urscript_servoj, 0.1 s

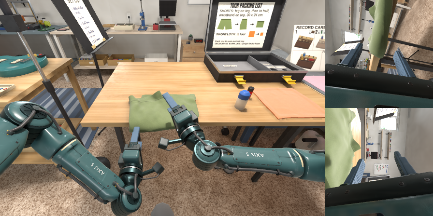R joints 60 38 -88 121 -39 -59 -11, 513 -23 896, 90 42 12, -24 24 94, 68. L joints 81 18 -136 118 -20 -110 39, 464 91 775, 100 0 -1, -1 -1 -100, 72. Torso joints 247. Base. Head 0 38. Camera 116 0 1188, 79 0 -62, 0 -100 0
servoj([1.0401, 0.6641, -1.5404, 2.1059, -0.6820, -1.0254, -0.1955]) # right
rq_move(97) # right
servoj([1.4191, 0.3127, -2.3733, 2.0603, -0.3479, -1.9232, 0.6883]) # left
rq_move(87) # left
set_torso([0.247])
set_base([0.000, 0.000, 0.0000])
set_head([0.0003, 0.6628])

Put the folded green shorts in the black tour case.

servoj([0.9922, 0.6412, -1.5696, 2.1429, -0.6583, -1.2367, -0.1162]) # right
servoj([1.4185, 0.3126, -2.3734, 2.0591, -0.3481, -1.9231, 0.6888]) # left
set_head([0.0018, 0.6621])
